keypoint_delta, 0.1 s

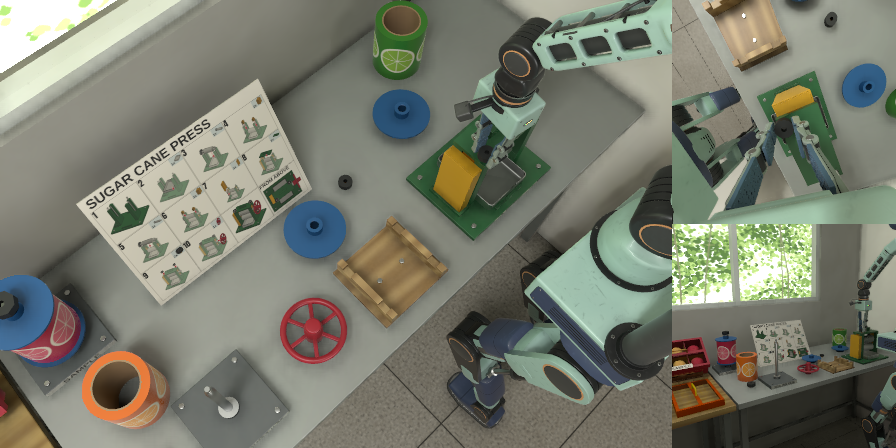R 272 984 585, 0 100 1, -57 0 82, 29. Base. Camera 1982, 0 91 41, 100 1 0

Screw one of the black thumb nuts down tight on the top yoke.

R500502499478500500523499504 B500500500
